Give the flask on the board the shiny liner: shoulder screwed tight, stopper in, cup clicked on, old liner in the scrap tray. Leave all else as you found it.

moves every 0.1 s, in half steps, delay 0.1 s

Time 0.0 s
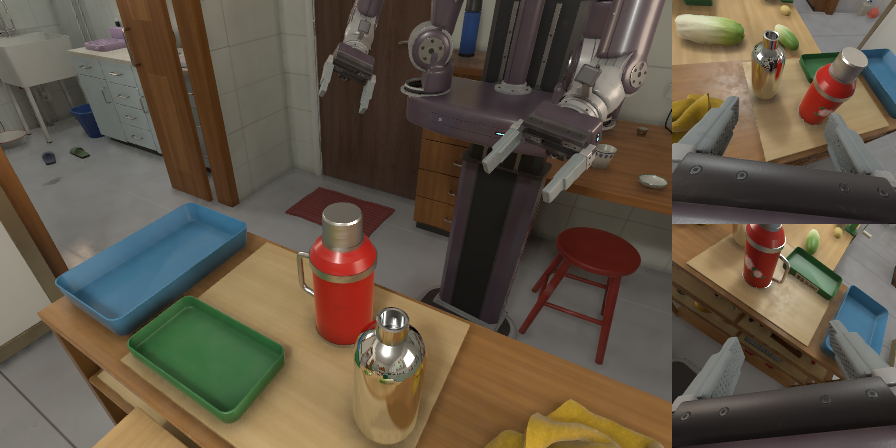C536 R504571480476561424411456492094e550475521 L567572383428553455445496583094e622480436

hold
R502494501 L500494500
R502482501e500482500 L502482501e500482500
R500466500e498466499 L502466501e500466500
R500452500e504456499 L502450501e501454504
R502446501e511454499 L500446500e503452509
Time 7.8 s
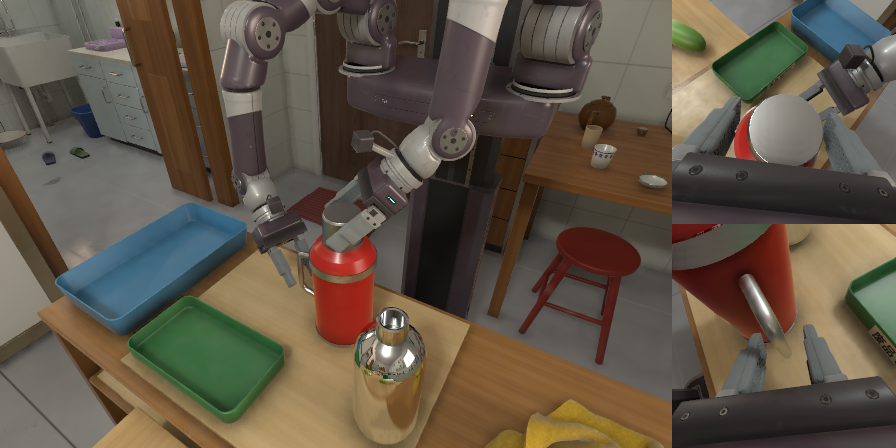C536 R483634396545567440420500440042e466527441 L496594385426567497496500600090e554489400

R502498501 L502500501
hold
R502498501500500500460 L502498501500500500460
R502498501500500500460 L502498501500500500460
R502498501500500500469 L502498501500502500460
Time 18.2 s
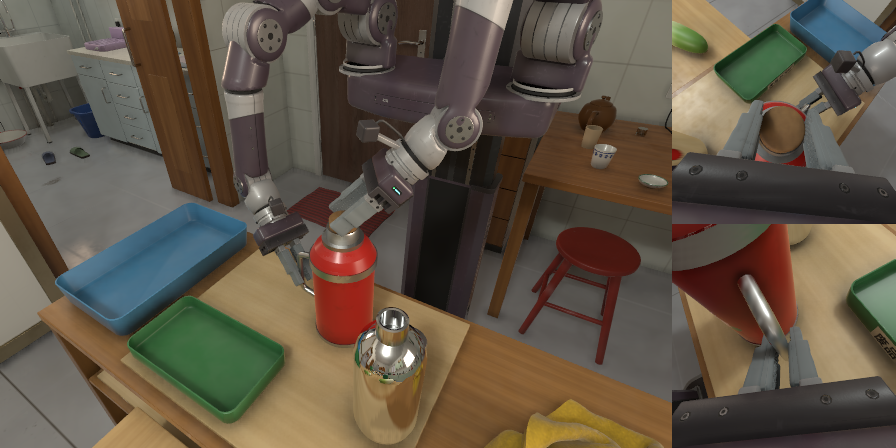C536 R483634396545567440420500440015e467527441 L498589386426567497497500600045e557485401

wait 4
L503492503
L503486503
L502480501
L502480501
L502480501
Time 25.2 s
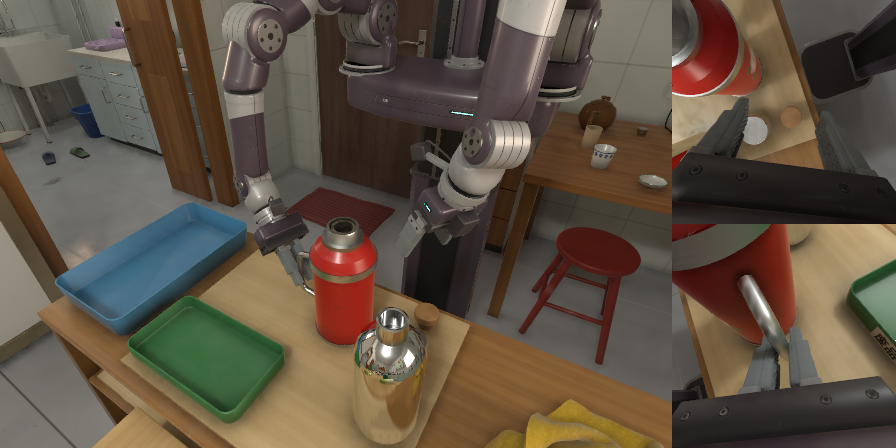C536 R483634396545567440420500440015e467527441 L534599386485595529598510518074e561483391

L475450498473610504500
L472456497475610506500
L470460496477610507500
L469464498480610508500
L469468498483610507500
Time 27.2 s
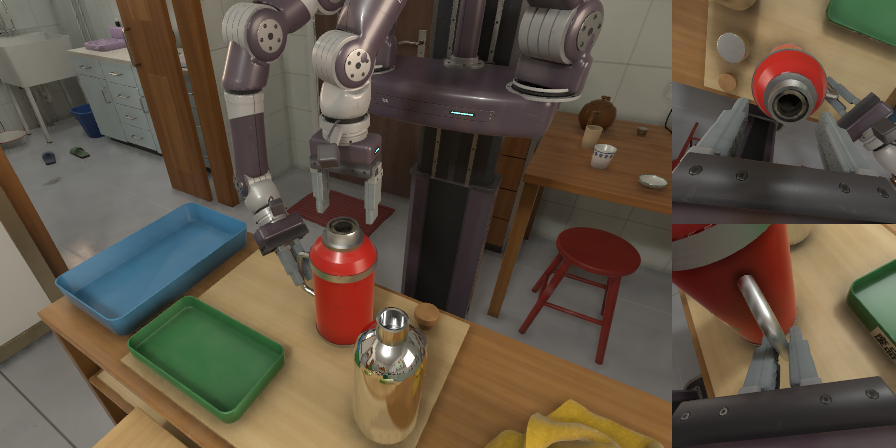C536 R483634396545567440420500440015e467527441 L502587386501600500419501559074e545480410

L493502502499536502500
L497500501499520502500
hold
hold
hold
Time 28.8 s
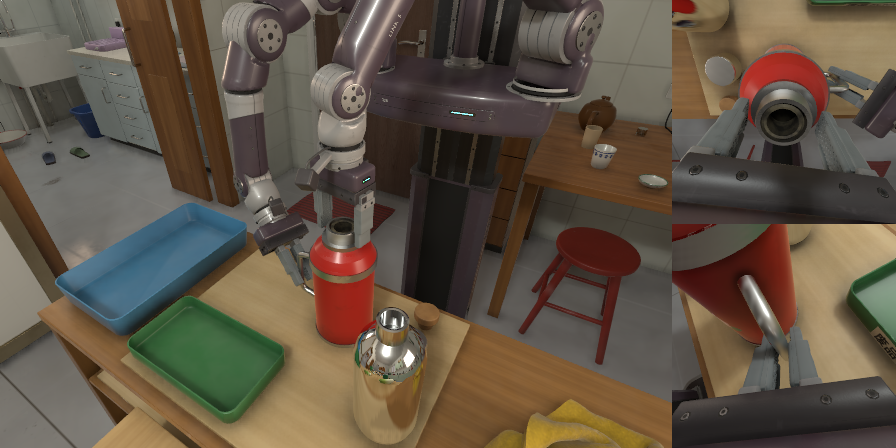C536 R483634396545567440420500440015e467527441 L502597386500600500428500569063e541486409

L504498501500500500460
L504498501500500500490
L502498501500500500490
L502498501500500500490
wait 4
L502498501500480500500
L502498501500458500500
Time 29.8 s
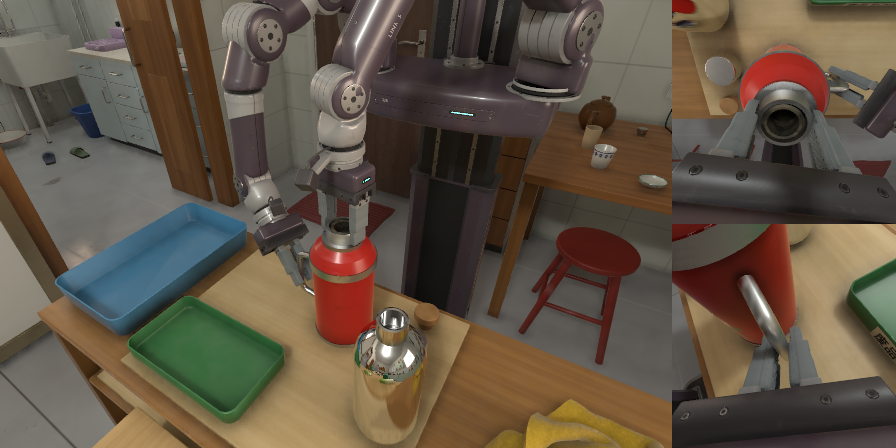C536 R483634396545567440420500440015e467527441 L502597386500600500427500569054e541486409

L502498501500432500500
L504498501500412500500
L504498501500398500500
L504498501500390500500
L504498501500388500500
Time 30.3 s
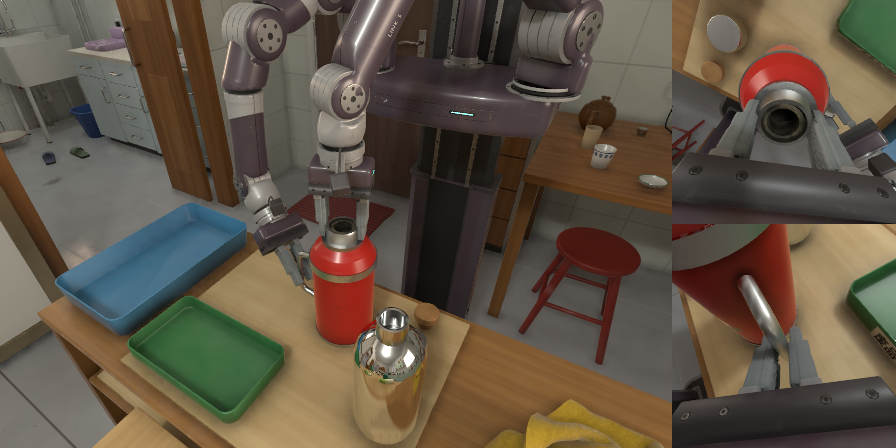C536 R483634396545567440420500440015e467527441 L502597386500600500400500502054e541486409

L504498501500388500500
L504498501500388500500
L504498499500388500500
L504498501500386500500
L506498502498386499500
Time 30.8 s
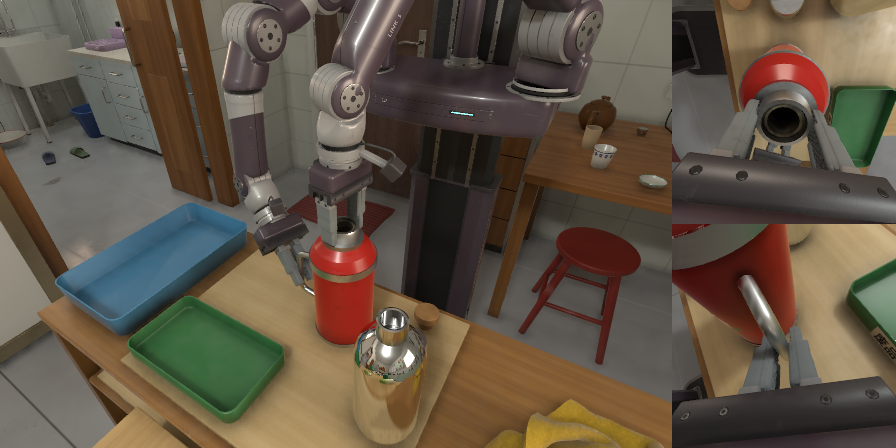C536 R483634396545566440420500440015e467527441 L501596386500600500456500410054e542486409

L506498502498388499500
L504498501500388500500
L504498501500388500500
L504498501500386500500
L504498501500386500500
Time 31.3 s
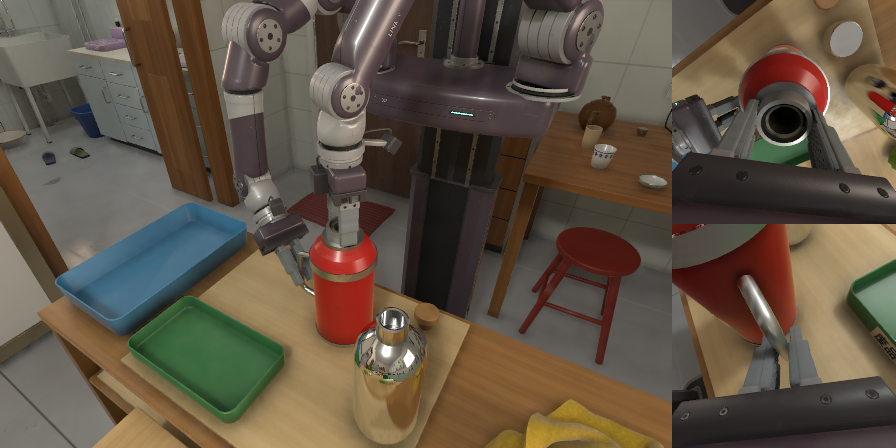C536 R483634396545566440420500440015e467527441 L501596386500600500555500416054e542486409

L504498501500386500500
L504496501500388500500
L504496501500388500500
L503496503500388500500
L503496503500388500500
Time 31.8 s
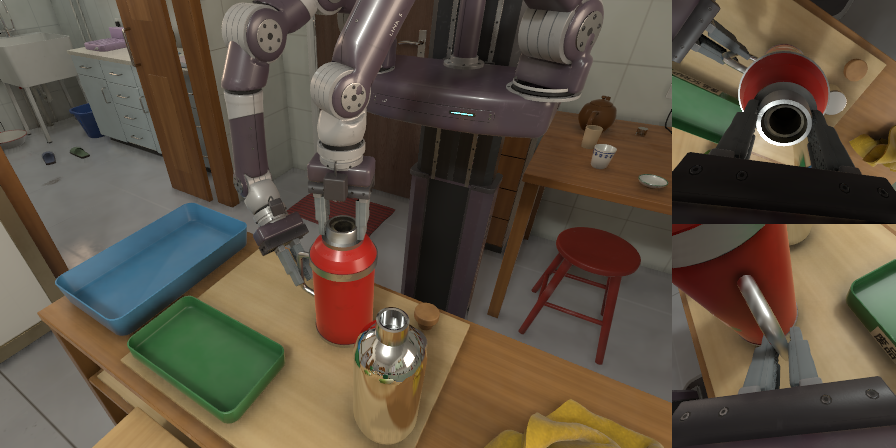C536 R483634396545566440420500440015e467527441 L502596386500600500600500504054e542486409

L503496503500388500500
L504496501500386500500
L504496501500386500500
L504496501500388500500
L501496503500388500500
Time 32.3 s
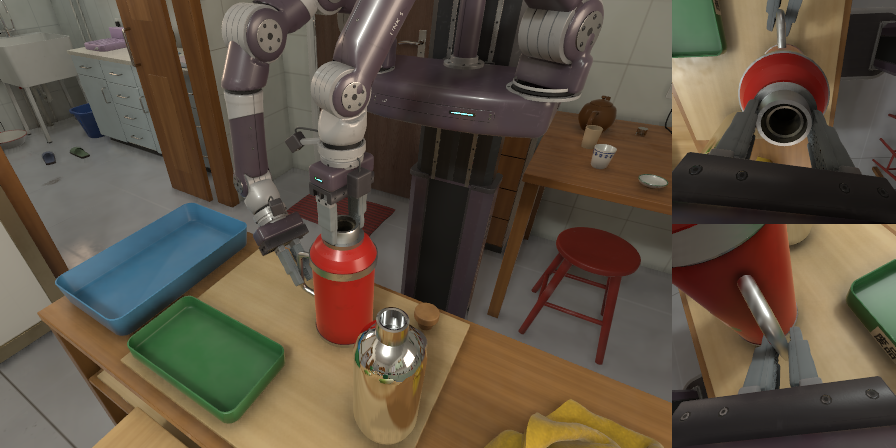C536 R483634396545567440420500440015e467527441 L502596386500600500547500588054e542486409

L501496503500390500500
L502496501500410500500
L502498501500434500522
L504498501500464500500
hold
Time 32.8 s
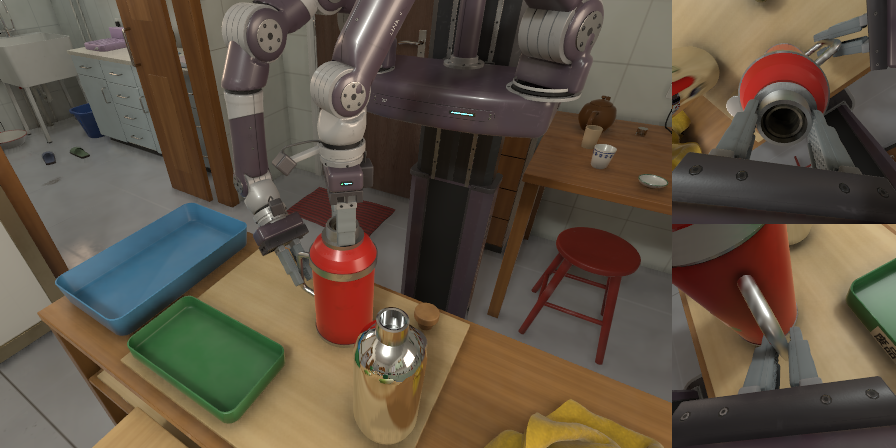C536 R483634396545567440420500440015e467527441 L502596386500600500479500598075e542486409

L502498501
L502498501500508500500
L502498501500546500500
L504498501500588500500
L504498501500610500500
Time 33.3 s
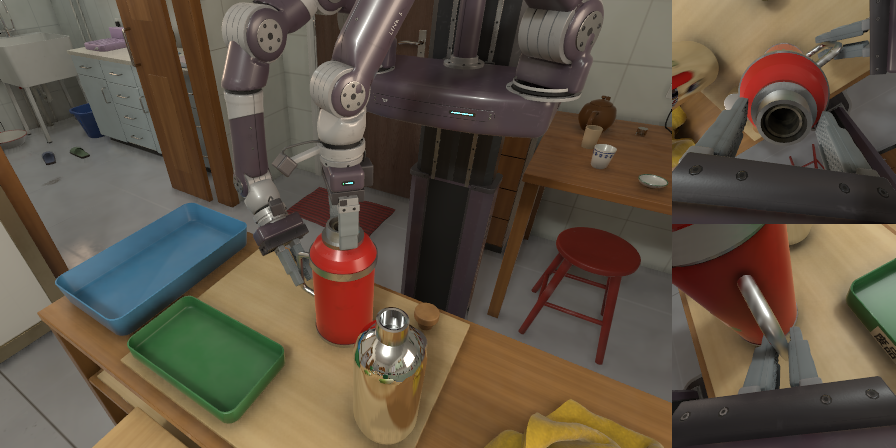C536 R483634396545567440420500440015e467527441 L502596386500600500500500600076e542486409

L502498501500612500500
L502498501500612500500
L504498501500614500500
L504498501502614501500
L504500501502612501500
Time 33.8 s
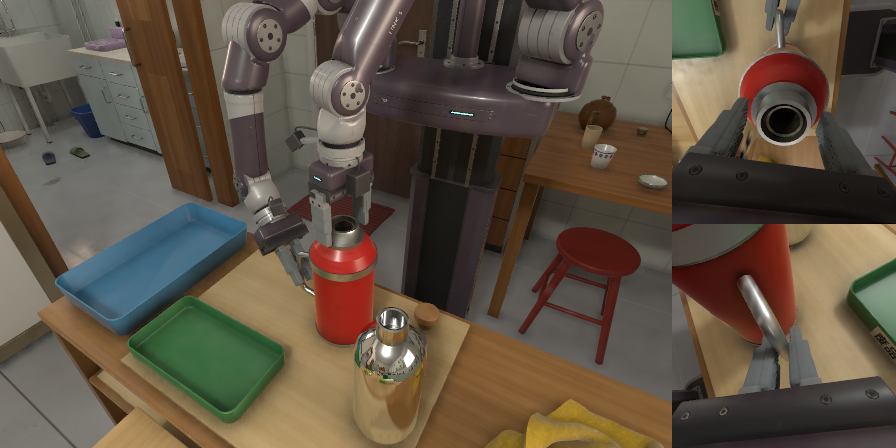C536 R483634396545567440420500440015e467527441 L502596386500600500586500551076e542486409

L502500501500612500500
L501498503500614500500
L501498503500614500500
L504498501500612500500
L504498501500612500500
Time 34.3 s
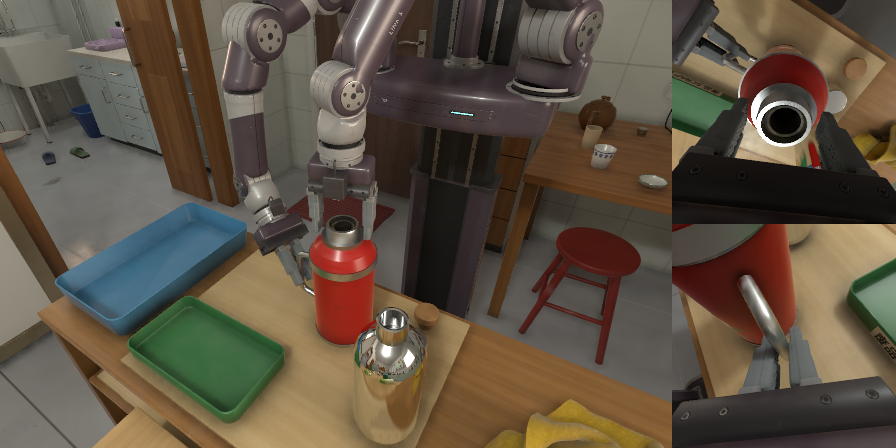C536 R483634396545567440420500440015e467527441 L502596386500600500583500444076e542486409

L504498501500614500500
L502498501500614500500
L502498501500612500500
L502498501500612500500
L504498501500614500500
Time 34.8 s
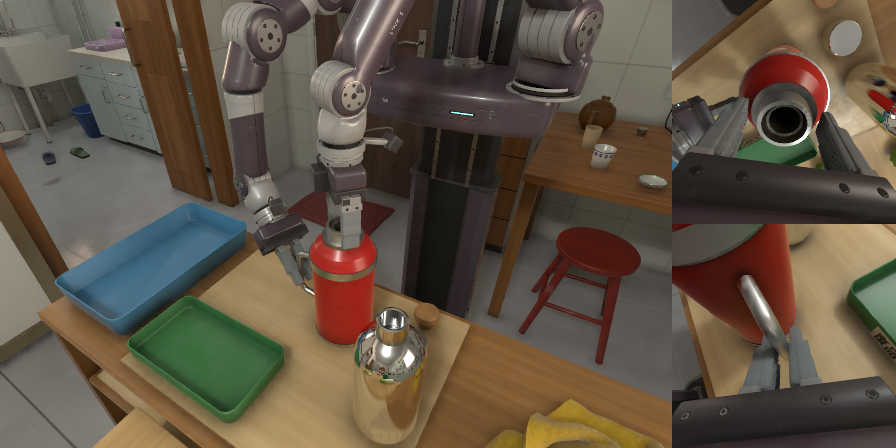C536 R483634396545567440420500440015e467527441 L502596386500600500505500400076e542486409

L504498501500614500500
L502498501500608500500
L502498501500582500500
L502498501500552500500
L504498501499524502500
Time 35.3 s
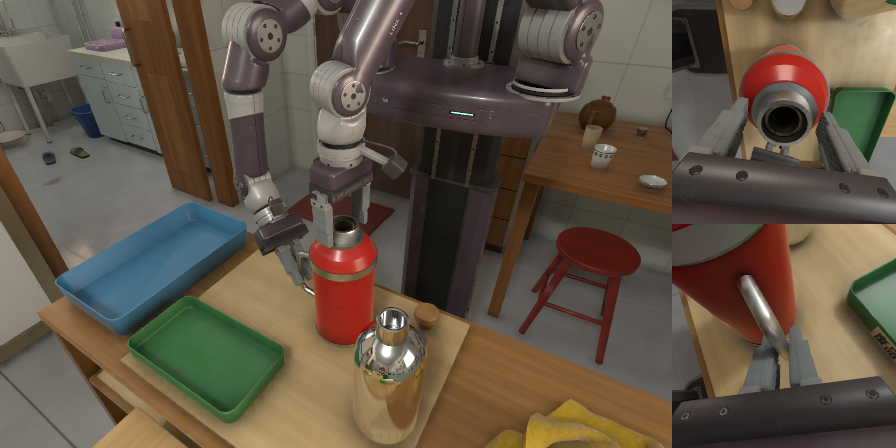C536 R483634396545567440420500440015e467527441 L502596386500600500425500434076e542486409

hold
L504498501500500500500
L502498501500500500460
L502498501500500500460
L502498501500500500460
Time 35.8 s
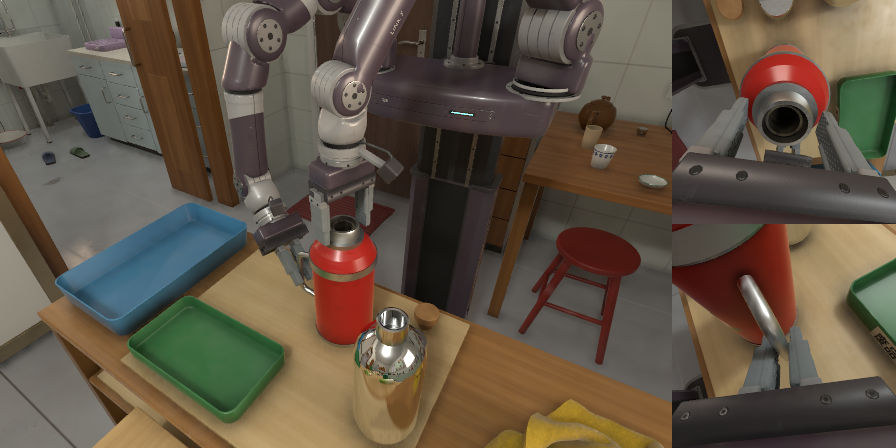C536 R483634396545567440420500440015e467527441 L502596386500600500421500439054e542486409

L504500501500500500460
L504498501500492500490
L504498501500454500490
L504498501500412500490
L504498501500392500500
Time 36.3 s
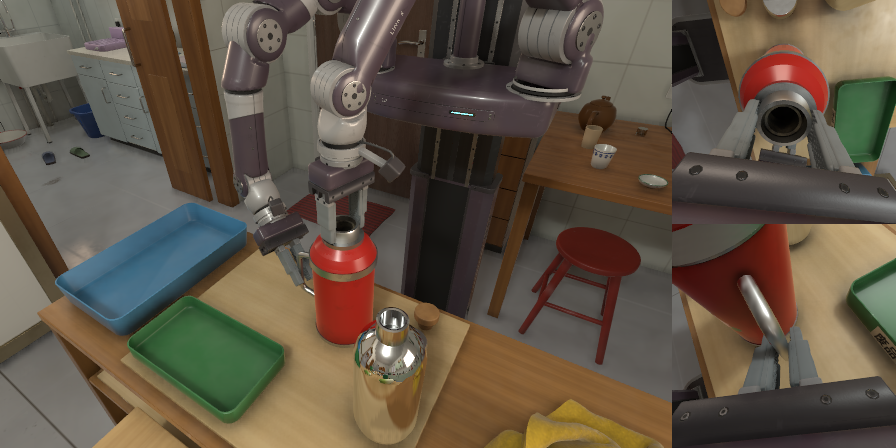C536 R483634396545567440420500440015e467527441 L502596386500600500445500417054e543486409

L504498501500388500500
L504498501500386500500
L504498501500388500500
L504498501500388500500
L504498501500388500500
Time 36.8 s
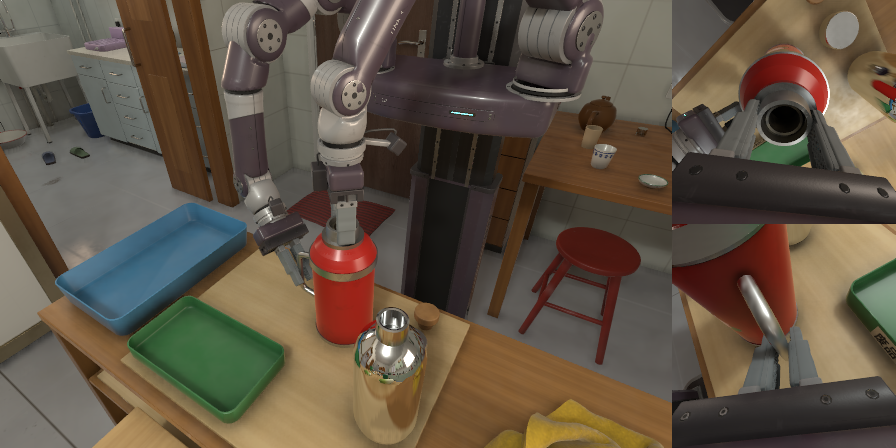C536 R483634396545567440420500440015e467527441 L502595386500600500533500406054e543486409

L504498501500388500500
L504498501500386500500
L504498501500386500500
L504498501500388500500
L504498501500388500500
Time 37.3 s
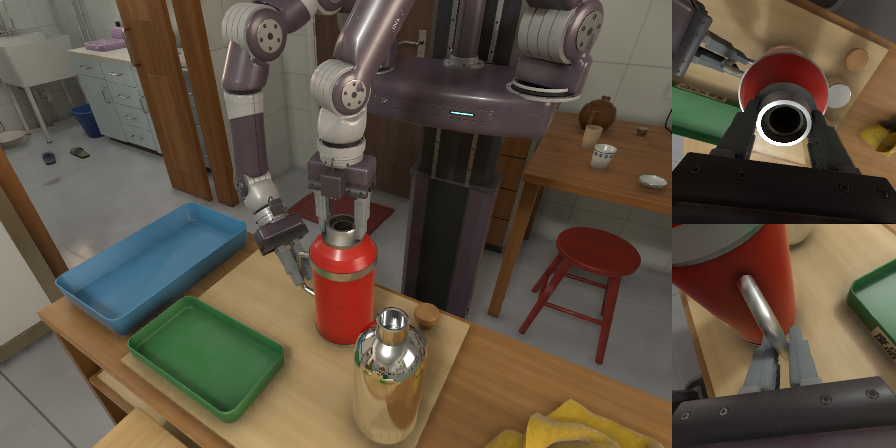C536 R483634396545566440420500440015e467527441 L502595386500600500598500481054e543486409

L504498501500388500500
L504498501500386500500
L504498501500388500500
L504498501500388500500
L504498501500386500500
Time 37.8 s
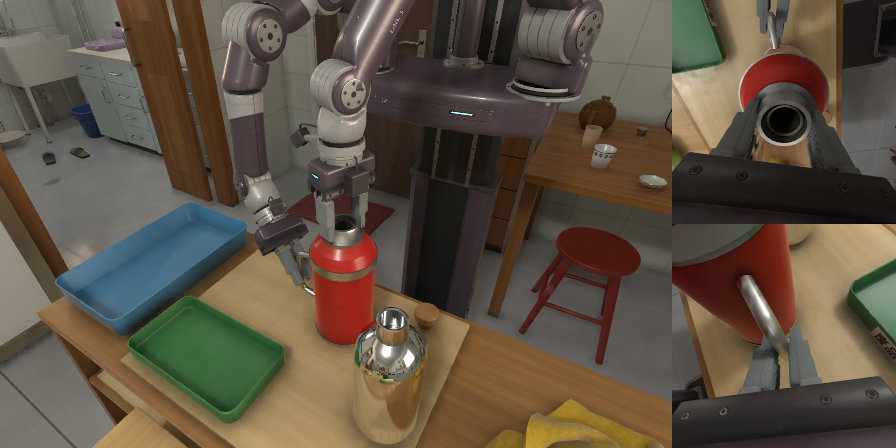C536 R483634396545566440420500440015e467527441 L502595386500600500559500581054e543486409

L504498501500386500500
L504498501500392500500
L504498501500418500500
L504496501500448500500
L504494501500474500500
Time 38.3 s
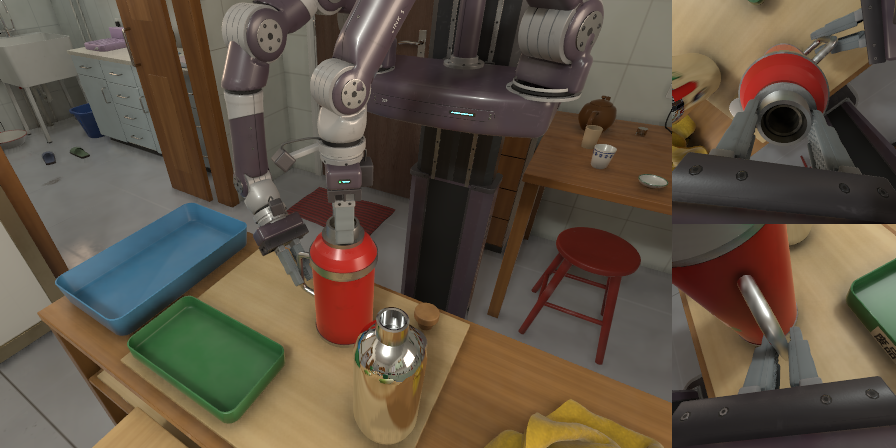C536 R483634396545566440420500440015e467527441 L502595386500600500481500598054e543486409

L504492501
L502492501
hold
hold
hold
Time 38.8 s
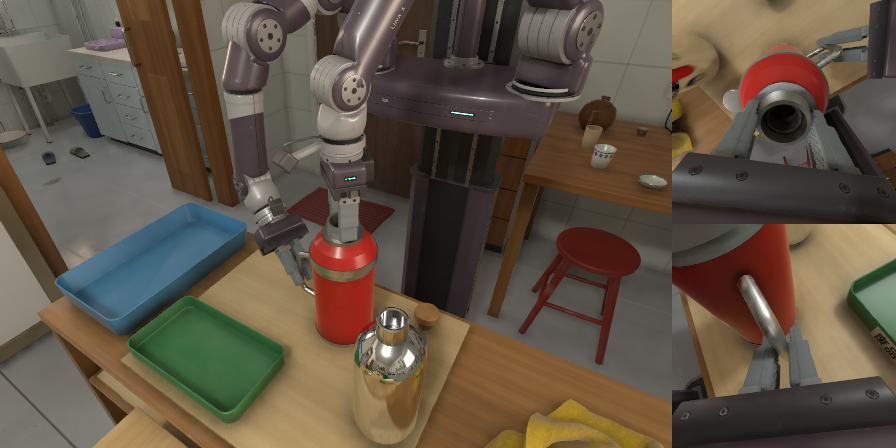C536 R483634396545567440420500440015e467527441 L502594386500600500477500597054e543486409

L504486501
L504472501
L502454501
R502498501500500500525 L504442501
L515426499
R501496503 L534418492
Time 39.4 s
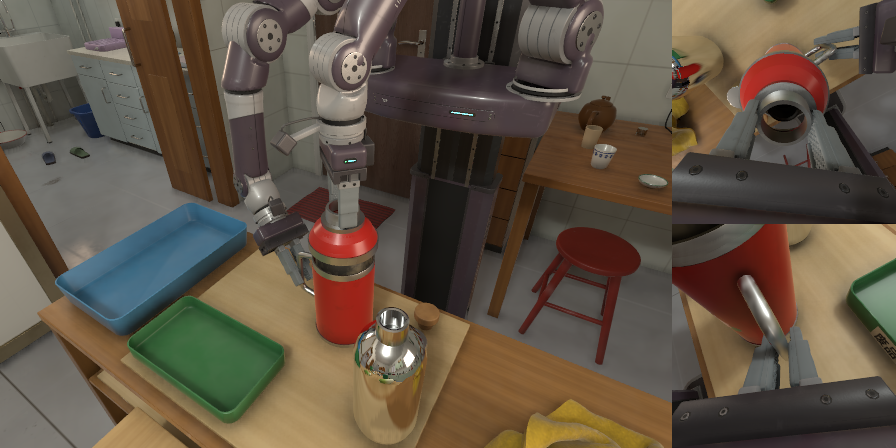C536 R483634396545566440420500440038e467527441 L502584386500600500478500597054e548478412

R497486508 L565442482
R496472513 L595478475
R491450520 L611500471
R494430525500504500525 L613504470
R510416522500510500500 L613504470
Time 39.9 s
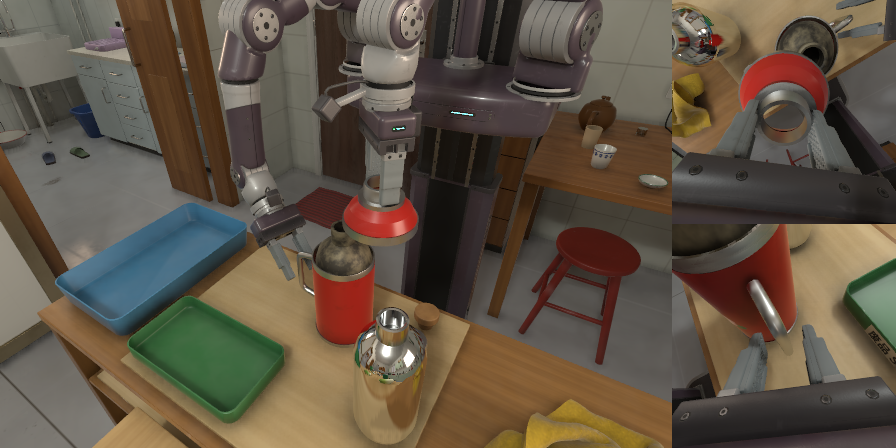C536 R481626399544567440420500440040e465518445 L522575380499600501477499597054e563468411

R528410516498516499500 L613504472
R543406510498520499500 L608504473
R546408507499520497500 L597502473
R549410499497520497500 L574502480
R548414489497518497500 L546502488
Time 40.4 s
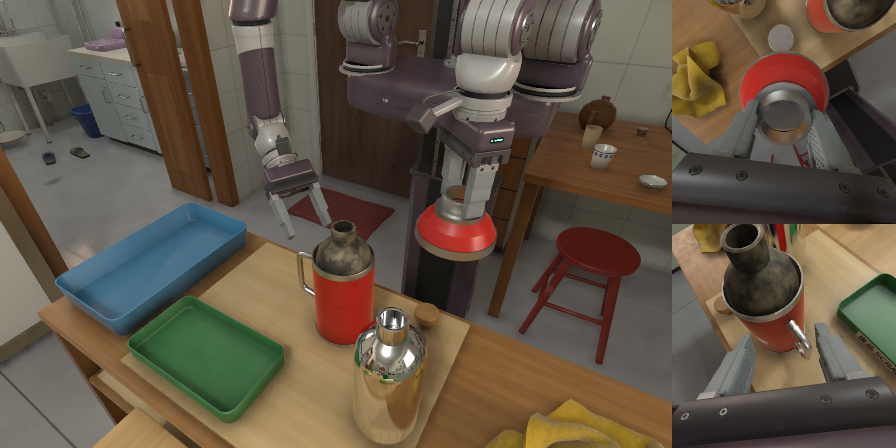C536 R489603402534566433411500454065e476494449 L549576373499600501477499597054e576464408

R543428472499514497500 L523500495
R537444459498508499500
R525462462
R516478472
R507490485
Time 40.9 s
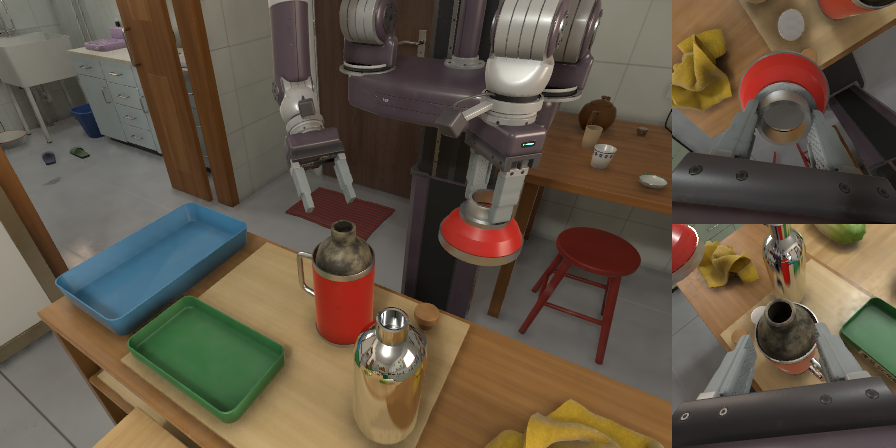C536 R498588394528564429407499462065e489483448 L553576371500600500478500597054e577464407

hold
L501498503
hold
hold
hold
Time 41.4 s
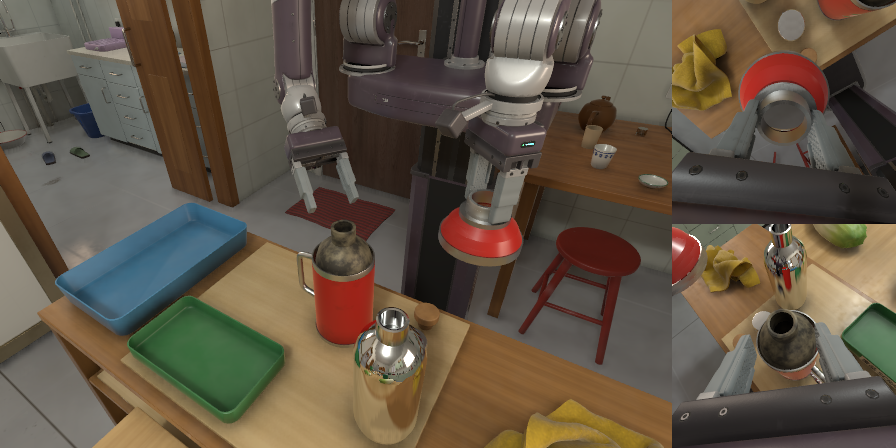C536 R499587393529564429407500462065e490483447 L553576371500600500477500597054e577464407

R507508492
R511518478
R518530466
R521534461
R520530466500502500500
R514522477
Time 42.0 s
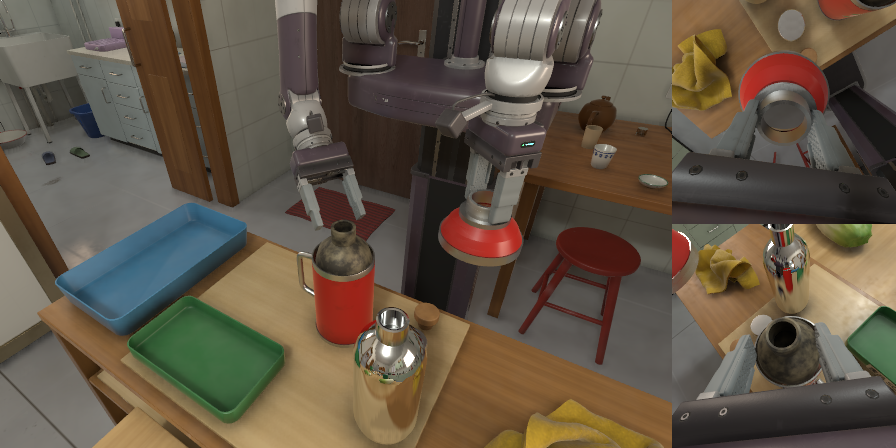C536 R503595384529564429407500462065e492490440 L553576371500600500477500597054e577464407

R508510490500500500500
hold
hold
R501498503500500500469
hold
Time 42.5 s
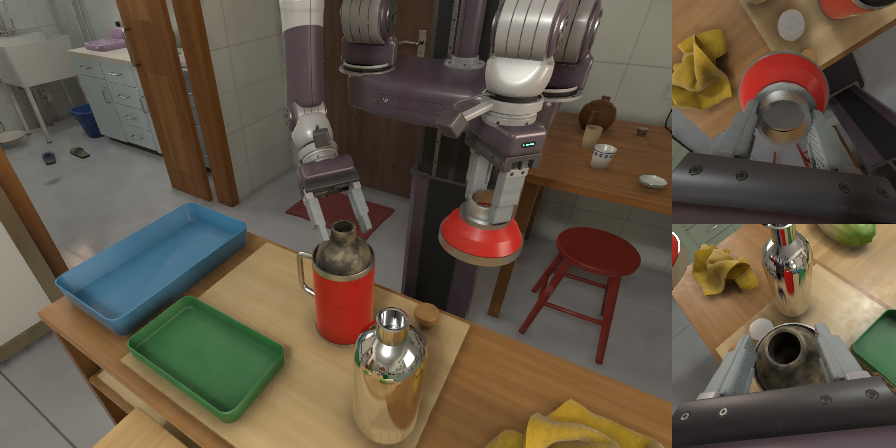C536 R504596382529564429407500462065e493492438 L553576371500600500477500597054e577464407

hold
hold
hold
R501498503500500500492
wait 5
R501498504
hold
hold
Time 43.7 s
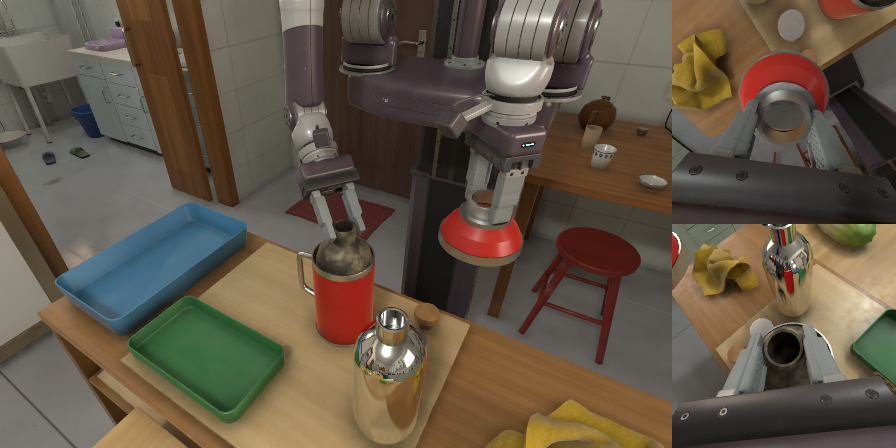C536 R504596383529564429407500462041e493492438 L553576371500600500477500597054e577464407

hold
R501484503
R501466503
R500448500
R501434503
R501414503
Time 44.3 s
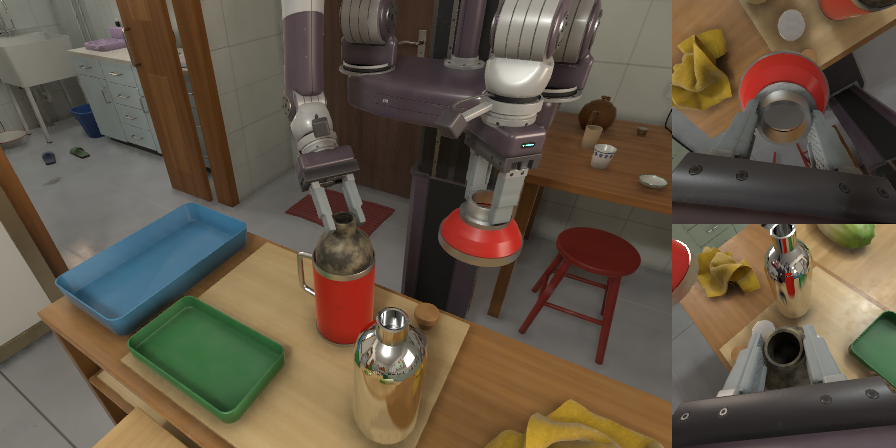C536 R504587383529565430407501462041e495483443 L553576371500600500477500597054e577464407

R502396501
R500386500
R500384500
R500388500
R501398498
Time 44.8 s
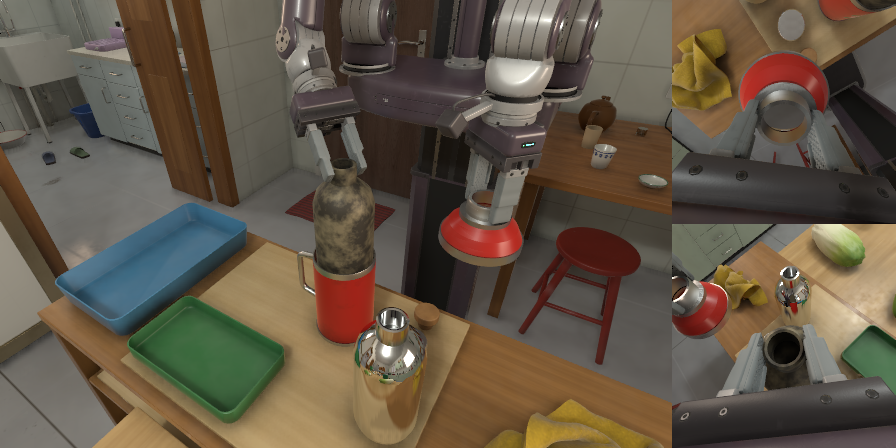C536 R504559383529565430407501463042e503463458 L553576371500600500477500597054e577464407

R501422498
R501448498
R500472500
hold
hold
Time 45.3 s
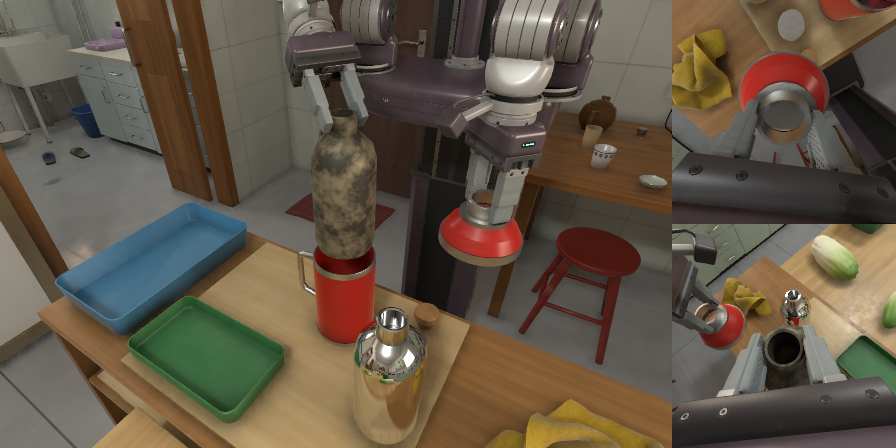C536 R504547383529565429407500462041e506458465 L553576371500600500477500597054e577464407

hold
R486496497
R470496490
R446496480
R423496470
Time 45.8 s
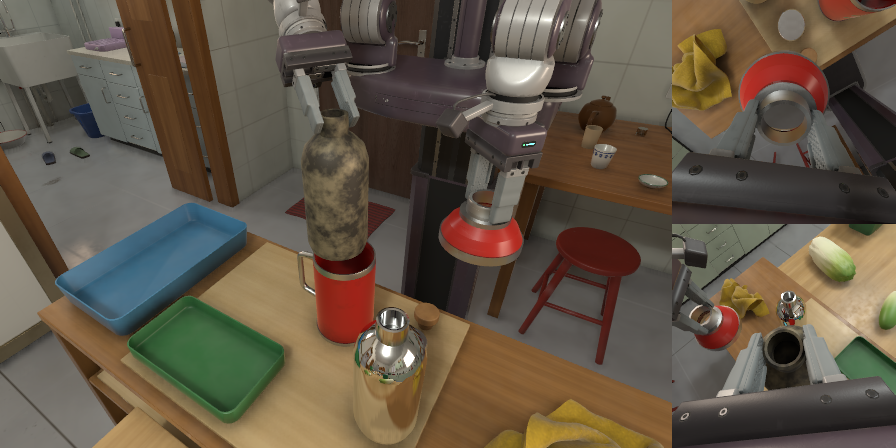C536 R495547379529565430407501462041e503459463 L553576371500600500477500597054e577464407

R408498465
R403500463497502501500
R403510463497506501500
R406522465497508501500
R412540467498514499500
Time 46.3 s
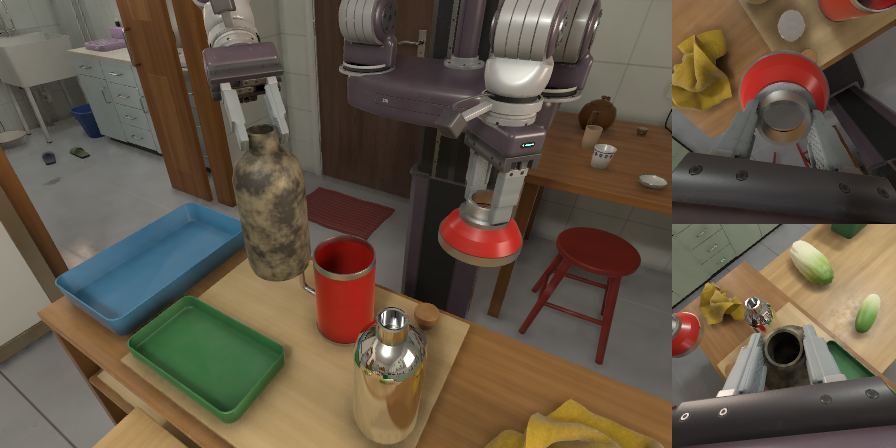C536 R470551369527564428406500465041e488468454 L553576371500600500477500597054e577464407

R417556470500518500500
R425568473500520500500
R429574474499522502500
R434578476500522500500
R441580480502520501500
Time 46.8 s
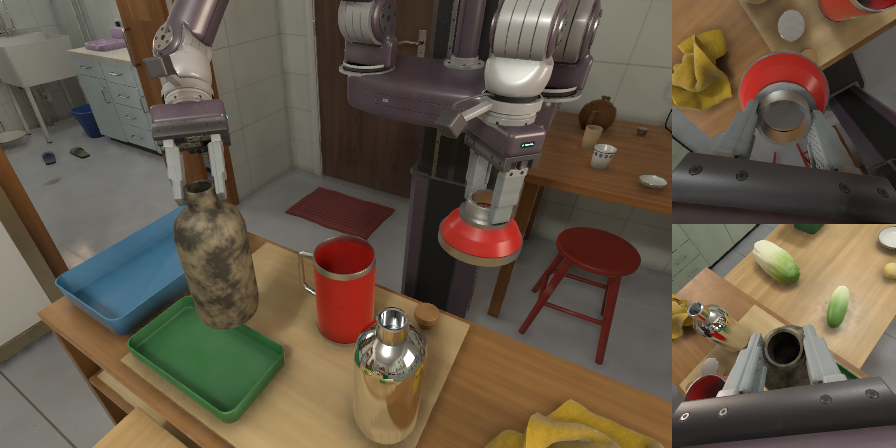C536 R450571361514564424402500482041e476485444 L553576371500600500477500597054e577464408

R456582487502514501500
R475582494500508500500
R492578499500506500500
R501570503
R505552504
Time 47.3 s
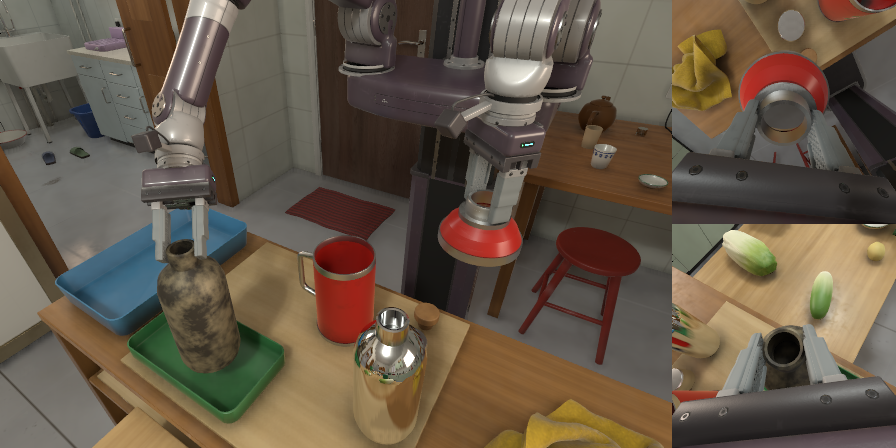C536 R445592359509564423401500488041e470502439 L553576371500600500477500597054e577464408

R505534504
R503522503
R503516503
R503508503
hold
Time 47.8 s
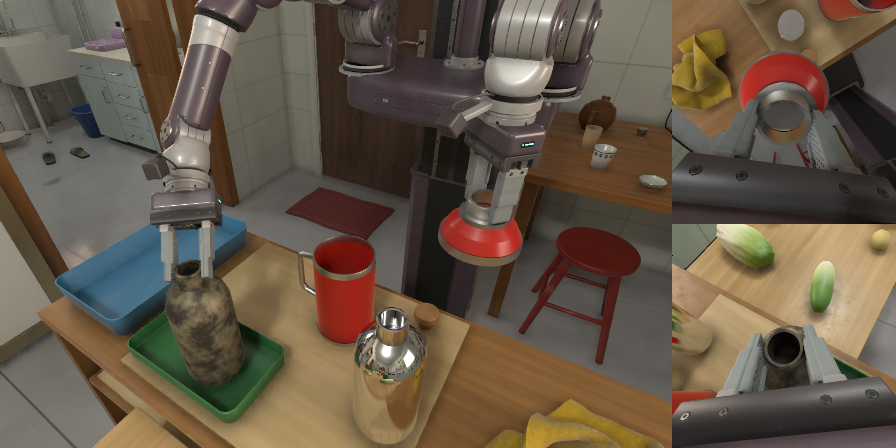C536 R445597359509564424401500488041e469507438 L553576372500600500477500597054e577464408

hold
hold
R501498503500500500500
R501496503
hold
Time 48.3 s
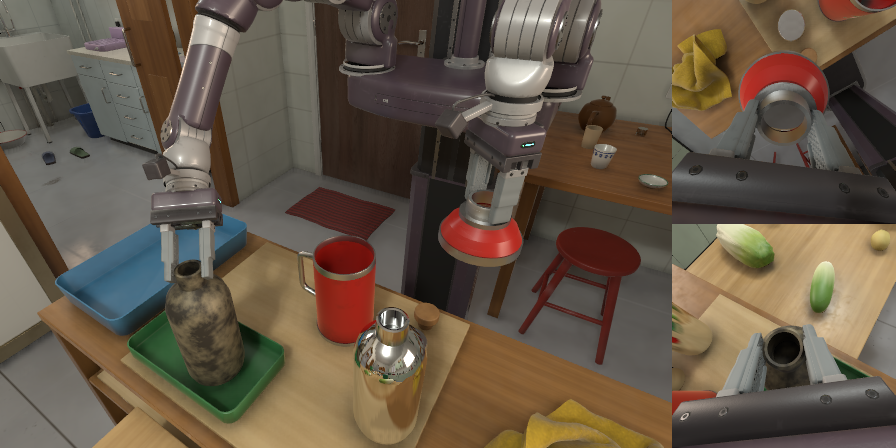C536 R445597359509564424401500488041e469507438 L553576371500600500477500597054e577464407

hold
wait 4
R501496503500500500525
hold
hold
R503500503
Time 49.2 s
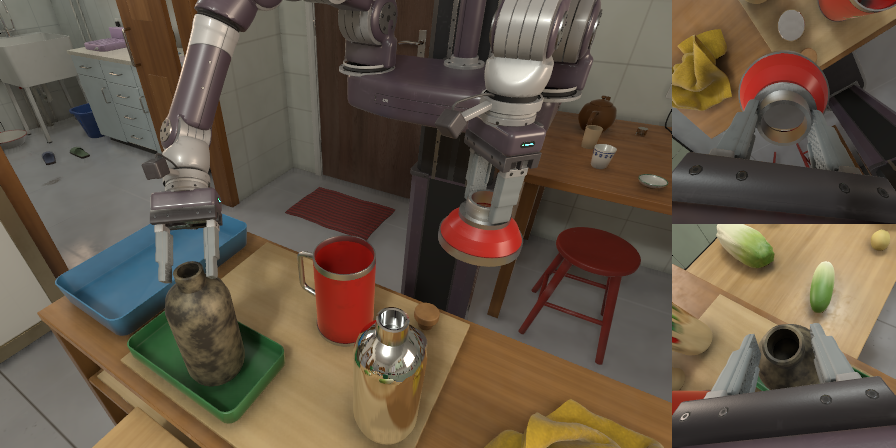C536 R445596359509564424401500488066e469506438 L553576371500600500477500597054e577464408

hold
R503494505
R501482511
R506462519500498500500
R514440528
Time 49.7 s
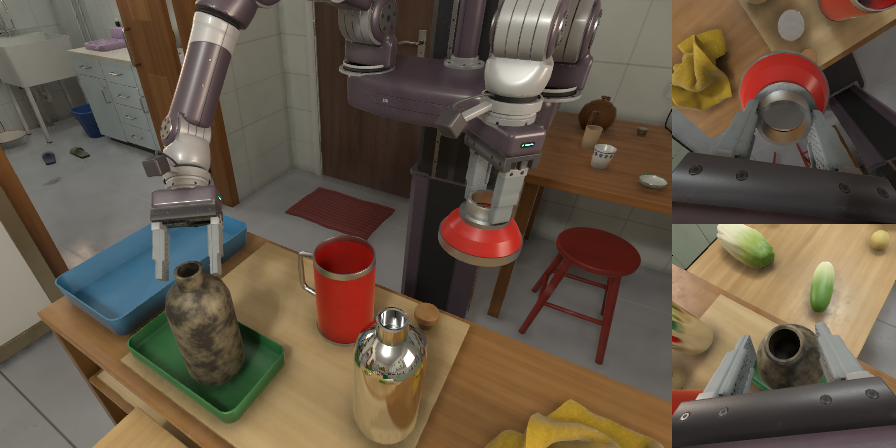C536 R445593361509564424401500488066e470503439 L553576371500600500477500597054e577464407

R539444517500496500500
R575470496498492499500
R598494478498488499500
R604504471498488499500
R604506471498488499500
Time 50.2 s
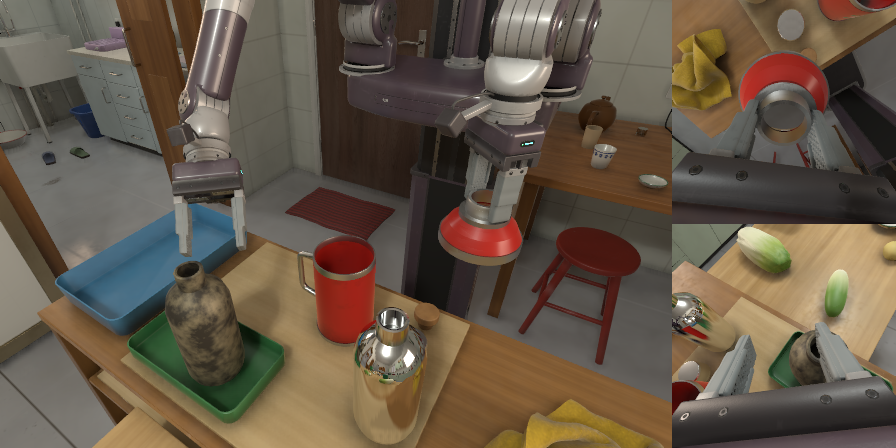C536 R461586360514563424402500482066e479494438 L553576372500600500477500597054e577464407

R604504473496488499500
R603504475496488499500
R603504475496488499500
R602504473496488499500
R602504473496488499500
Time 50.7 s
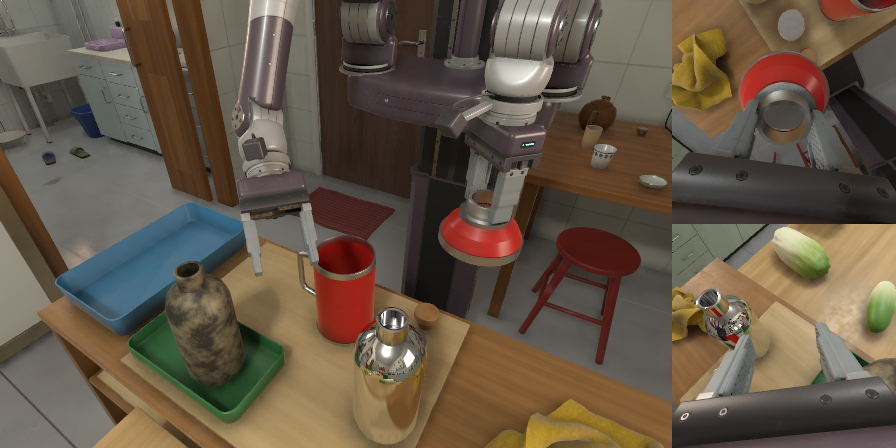C536 R491588351523561424404500471066e492495431 L553576371500600500477500597054e577464407

R597504475498488499500
R589504479498490499500
R569502483498492499500
R547500490498494499500
R527500496
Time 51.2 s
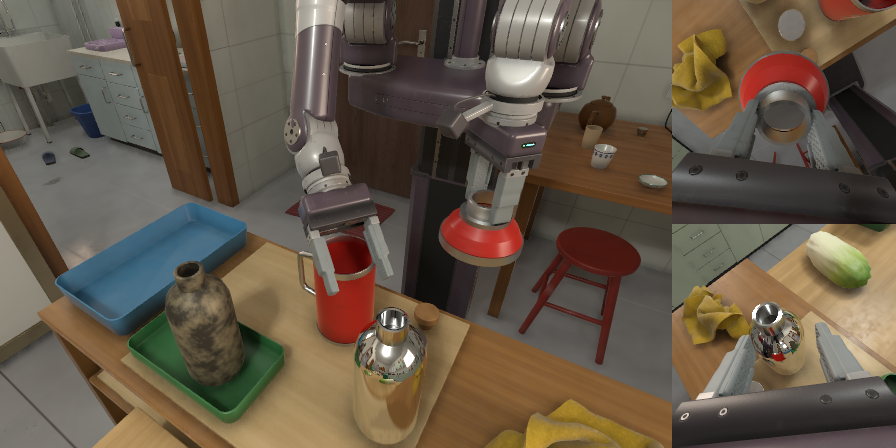C536 R511589346529560425407499464066e503497427 L553576371500600500477500597054e577464407

hold
hold
hold
hold
hold
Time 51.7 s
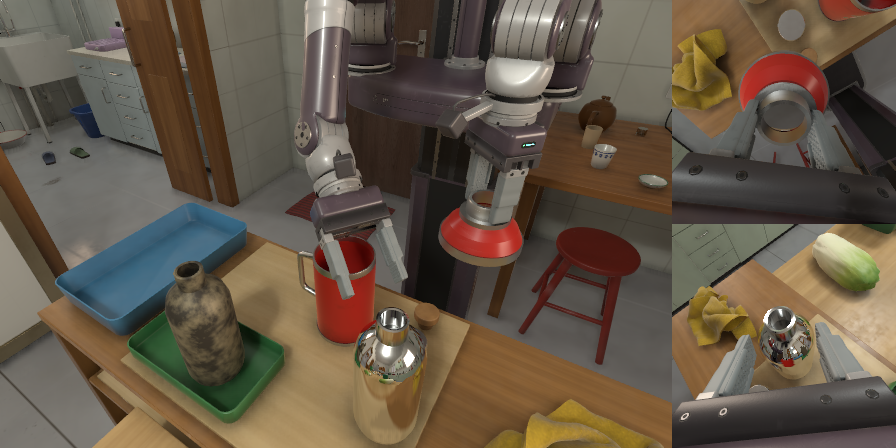C536 R513590345530559425407500463066e503498427 L553576371500600500477500597054e577464407

R499498504
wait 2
R500500500
R505506491
R513514479
R522524465
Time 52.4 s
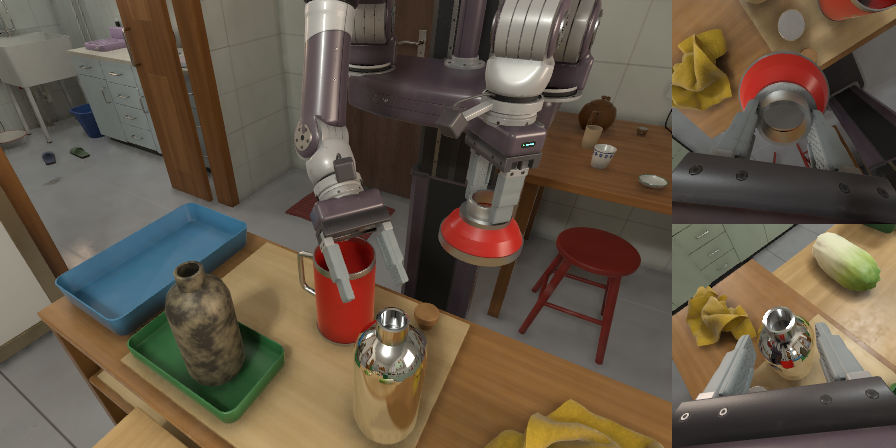C536 R514592342530559425407500463066e504500425 L553576371500600500477500597054e577464407

R525530456
R521526463498500499500
R515518473
R508508488
R503500499500500500500
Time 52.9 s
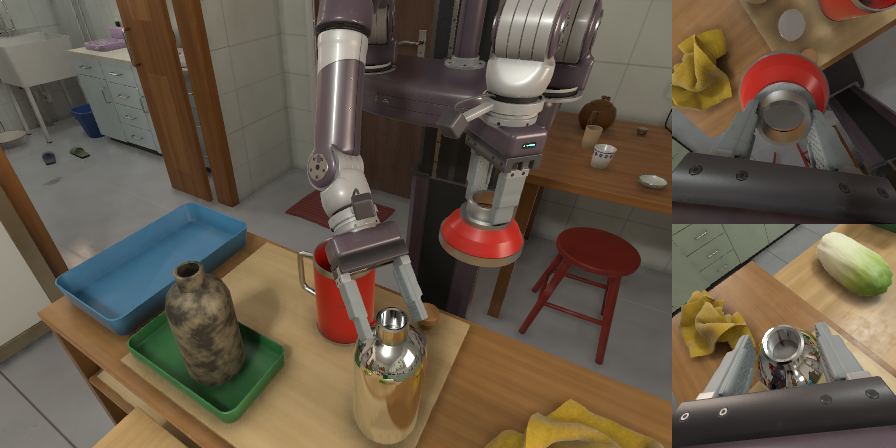C536 R519598334530559425407500463066e507509420 L553576371500600500477500597054e577464407

hold
R499498504500500500468
hold
hold
hold
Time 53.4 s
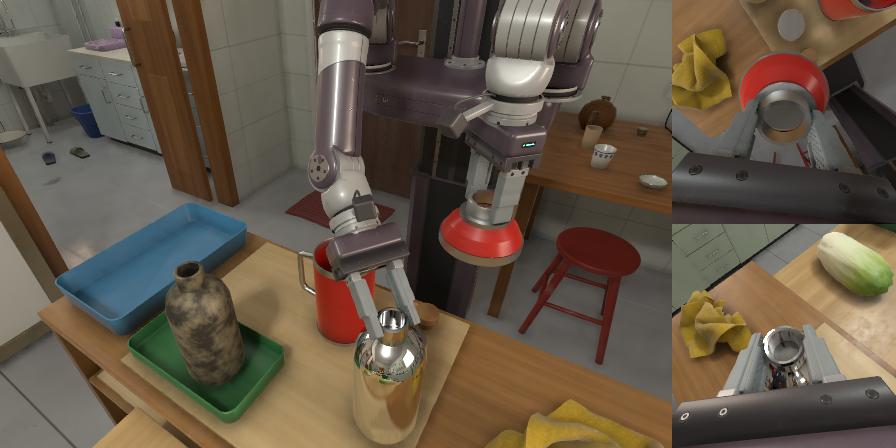C536 R519598334530559425407500462041e507509420 L553576371500600500477500597054e577464407

hold
R501498503500500500492
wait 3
R499484502
R499470502
R499448502
R501432504
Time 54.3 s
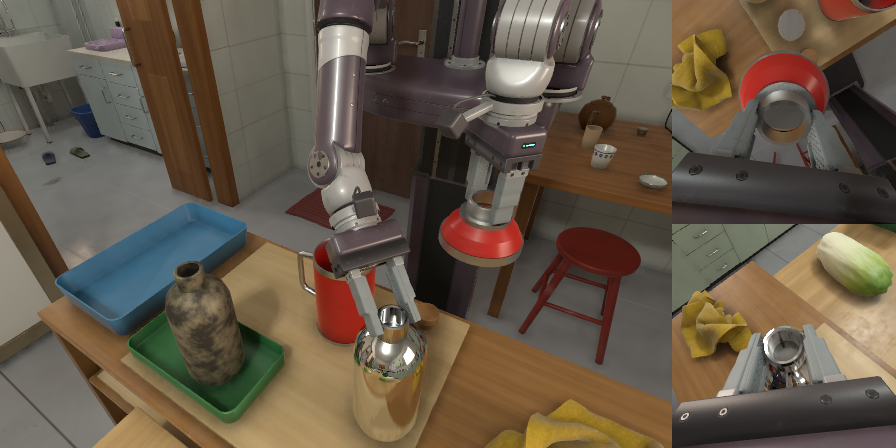C536 R518593334530560426407500463041e507504422 L553576371500600500477500597054e577464407

R501408504
R498394506
R496388513
R492388525
R488392536
